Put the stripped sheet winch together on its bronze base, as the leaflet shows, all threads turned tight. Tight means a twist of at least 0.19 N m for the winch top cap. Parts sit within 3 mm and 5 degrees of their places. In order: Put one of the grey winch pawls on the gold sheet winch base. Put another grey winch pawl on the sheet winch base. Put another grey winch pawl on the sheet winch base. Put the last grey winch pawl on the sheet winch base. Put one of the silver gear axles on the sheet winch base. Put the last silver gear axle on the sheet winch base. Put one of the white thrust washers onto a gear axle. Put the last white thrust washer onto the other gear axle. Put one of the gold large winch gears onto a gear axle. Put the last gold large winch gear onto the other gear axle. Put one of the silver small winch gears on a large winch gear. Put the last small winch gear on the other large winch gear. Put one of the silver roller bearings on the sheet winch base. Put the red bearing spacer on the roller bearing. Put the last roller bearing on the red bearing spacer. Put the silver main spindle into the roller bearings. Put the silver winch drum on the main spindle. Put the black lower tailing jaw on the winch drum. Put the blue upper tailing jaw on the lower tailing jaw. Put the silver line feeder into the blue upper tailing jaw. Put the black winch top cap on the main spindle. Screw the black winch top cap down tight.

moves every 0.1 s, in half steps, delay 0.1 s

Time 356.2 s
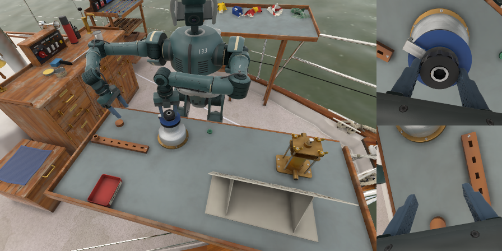C548 R409669428540591489474500403069e369623507 L468667417499600499600501500055e542619405

L498506504502608496500
L498506504502606496500
L498506504501608498500
L498506504499602497510
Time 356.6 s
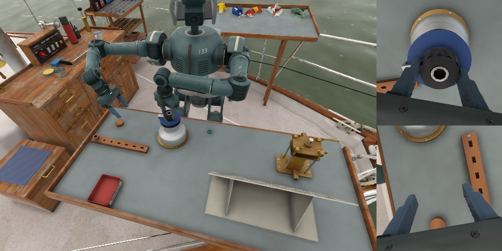C548 R409669428540591489474500403069e369623507 L468667417499600500572501431055e542621405

L498506504499566497500
hold
L500500500500504500500
L501500498500494500500
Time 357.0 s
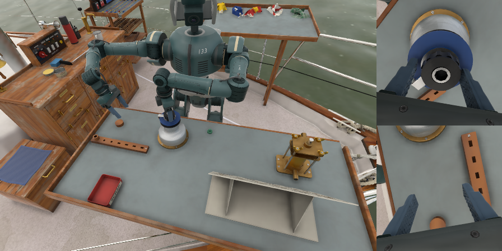C548 R409669428541591489474500403069e369623507 L468668418500600500532500405065e541622405

L501500498500456500500e504490500
L500500500500414500500
L500498500500392500500
L502498501500390500500
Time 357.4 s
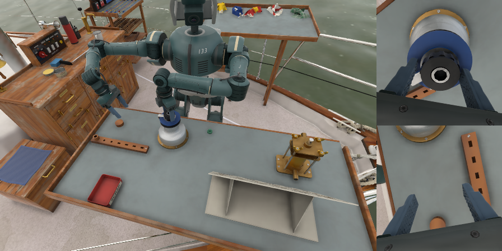C548 R409669428541591489474500403069e369623507 L468668417500600500559500419065e542621405

L500498500500390500500
L500498500500388500500
L500498500500388500500
L500500500498390499500
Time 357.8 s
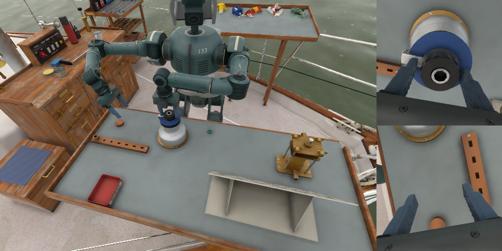C548 R409669428541591489474500403069e369623507 L468668417500600500599500487065e542619405

L500500500498388499500
L500500500500388500500
L500498500499388502500
L501498498499390502500e501482503
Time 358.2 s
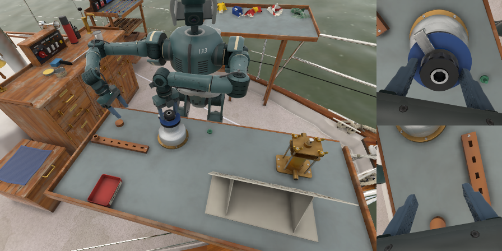C548 R409669428541591489474500403069e369623507 L468667417500600500578500562065e542617405

L500498500500388500500
L500498500500388500500
L500498500498388499500
L500500500500390500500
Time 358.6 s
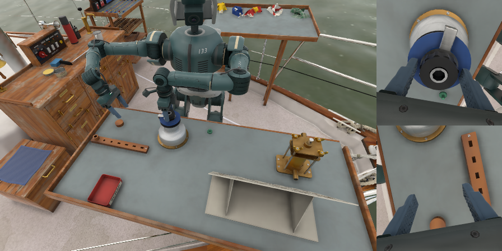C548 R409669428541591489474500403069e369623507 L468667417500600500509500600065e542614406

L500500500500388500500
L500498500500388500500
L500498500498388499500
L500500500498390499500e499476506
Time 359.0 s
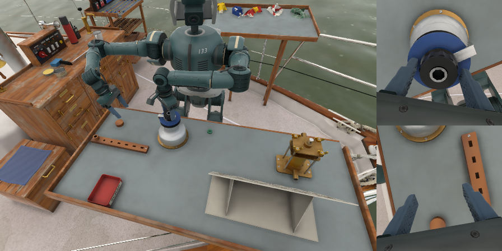C548 R409669428541591489474500403069e369623507 L468667417500600500435500576065e542611406

L500498500497388501500
L500498500499388502500
L500498500500388500500
L500500500500388500500
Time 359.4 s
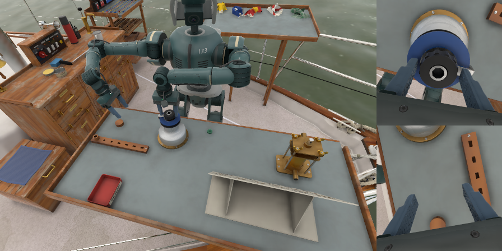C548 R409669428541591489474500403069e369623507 L468666417500600499400500506065e542607408

L500500500500388500500
L500500500500396500500
L500498500500432500500
hold
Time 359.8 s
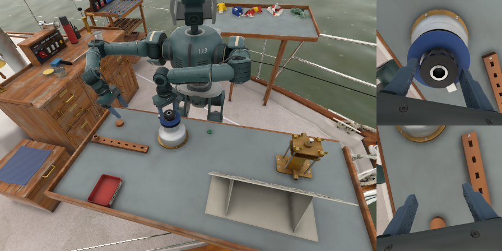C548 R409669428541591489474500403069e369623507 L468666417500600500425500433065e542603409

L500500500500496500500
L500500500500500500482
hold
hold
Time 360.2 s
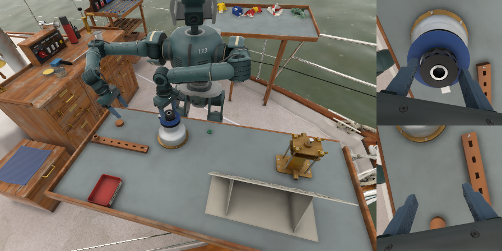C548 R409669428541591489474500403069e369623507 L468666417500600500434500425059e542602409

hold
hold
hold
L500500500500546500504
L500500500500590500500
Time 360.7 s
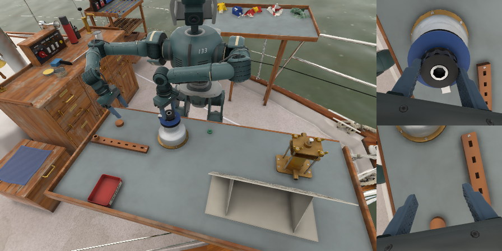C548 R409669428541591489474500403069e369623507 L468666417500600500432500427054e542602409

L498500499500610500500
L498500499502610501500
L498500499502612501500
L498500499500612500500
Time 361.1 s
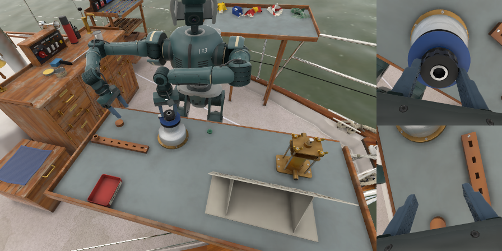C548 R409669428540591489474500403069e369623507 L468666417500600500400500496054e542606408

L498500499500612500500
L498500499500612500500
L497500501500612500500
L496500500500612500500
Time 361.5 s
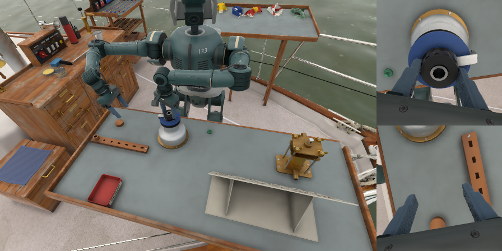C548 R409669428540591489474500403069e369623507 L468666417500600500428500569054e542610407

L496500500500612500500
L496500500500610500500
L496500500500612500500
L496500500500612500500
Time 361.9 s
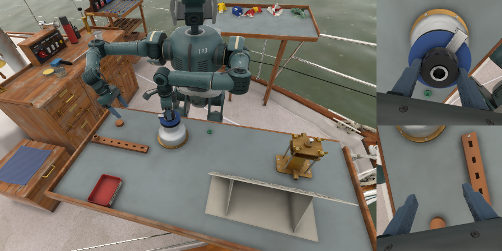C548 R409669428540591489474500403069e369623507 L468667417500600500500500600054e542614406

L495500502502612501500
L496500503502612501500
L496500503502612501500
L496500503502614501500
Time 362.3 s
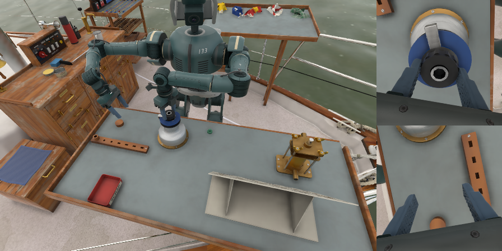C548 R409669428540591489474500403069e369623507 L468667417500600499572500569054e542617405

L496500503503612499500
L496500503503612499500e496506500
L496500503503612499500
L496500503503612499500
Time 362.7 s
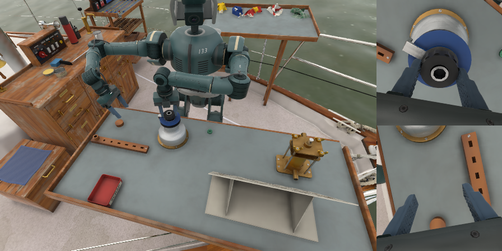C548 R409669428540591489474500403069e369623507 L468667417500600500600500496054e542619405

L498500504501612498500
L498500504501614498500
L498500504501614498500
L498500504501604498511
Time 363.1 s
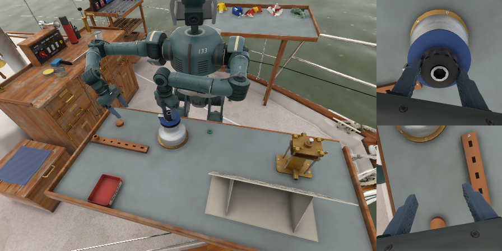C548 R409669428541591489474500403069e369623507 L468667417500600500566500425054e542621405

L499500502500566500500
L500500500500526500500
hold
L500500500499492497500
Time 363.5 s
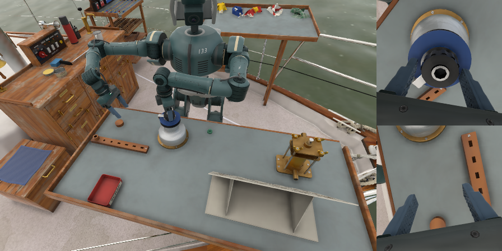C548 R409669428541591489474500403069e369623507 L468667417499600500532501405065e542622405

L499500502498456499500
L500500500500416500500
L501500498500396500500
L500500500500392500500
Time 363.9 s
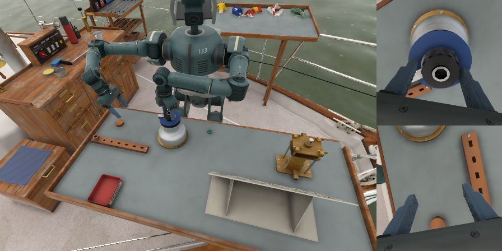C548 R409669428541591489474500403069e369623507 L468667417500600500566500425065e541621405

L499500502500392500500
L500500500500392500500e504482502
L501500498497392501500
L500500500497390501500
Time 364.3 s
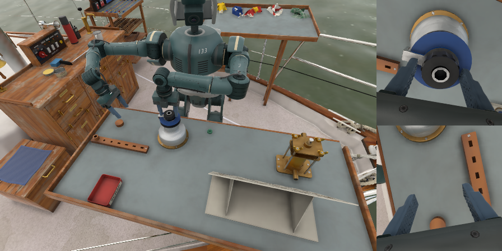C548 R409669428541591489474500403069e369623507 L468667417500600500600500494065e541619405

L499500502500392500500
L500500500500390500500
L500500500500392500500
L500500500500392500500
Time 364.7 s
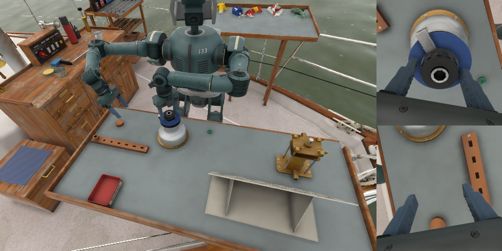C548 R409669428541591489474500403069e369623507 L468667417500600500575500566065e542616406

L500500500499390502500
L500500500499390502500
L500500500500392500500
L500500500500392500500
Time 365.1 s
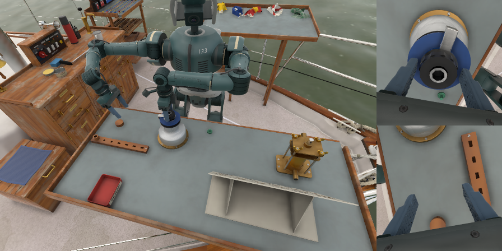C548 R409669428541591489474500403069e369623507 L468667417500600500506500600065e542614406

L500500500500392500500
L500500500498392499500
L501500498498390499500
L500500500500392500500
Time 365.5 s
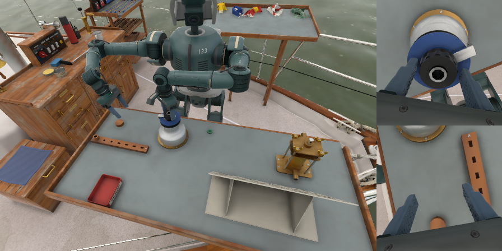C548 R409669428541591489474500403069e369623507 L468667417500600500434500575065e542612406

L500500500500392500500
L500498500500392500500e499476506
L500500500500392500500
L500500500498400499500
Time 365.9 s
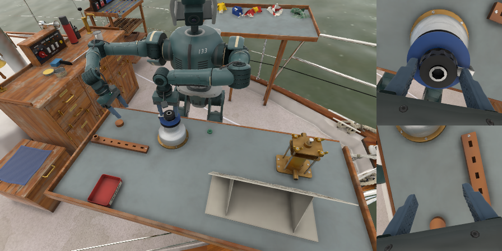C548 R409669428541591489474500403069e369623507 L468667417500600500400500506065e542608407

L500500500500436500500
L500500500500474500500
hold
L500500500500500500482
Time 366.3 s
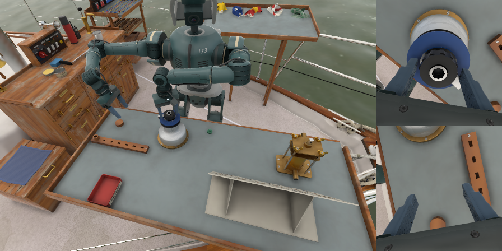C548 R409669428541591489474500403069e369623507 L468667417500600500405500468065e542606408

hold
hold
hold
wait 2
L498500499499544502500
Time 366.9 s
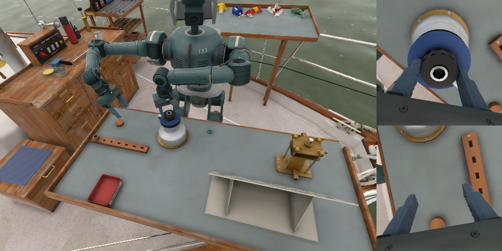C548 R409669428541591489474500403069e369623507 L468667417501600500405501468055e542606408

L498500499499588502500
L498500499500608500500
L498500499500610500500
L496500498502610501500
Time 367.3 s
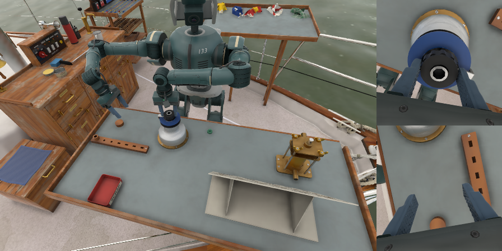C548 R409669428541591489474500403069e369623507 L468667417501600500401501516055e542608407

L496500500502610501500
L496500500502610501500
L496500500501610503500
L496500500501608503500
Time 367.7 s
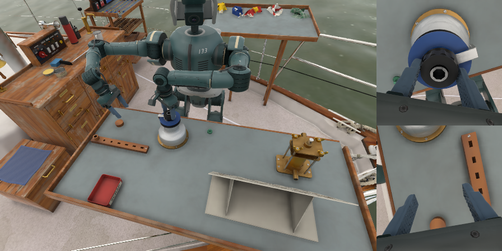C548 R409669428540591489474500403069e369623507 L468667417501600500442501582055e542612406

L496500500502608501500
L496500500502608501500
L495500502504610502500
L495500502504610500500
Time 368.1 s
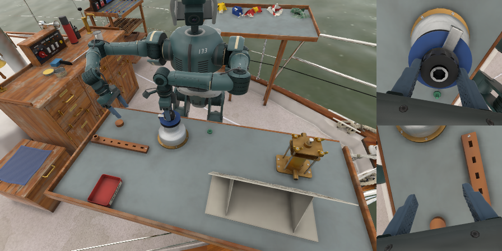C548 R409669428540591489474500403069e369623507 L468667417501600499516501599055e542615406

L495500502504610500500
L496500503503610499500
L496500503503610499500
L496500503503610499500
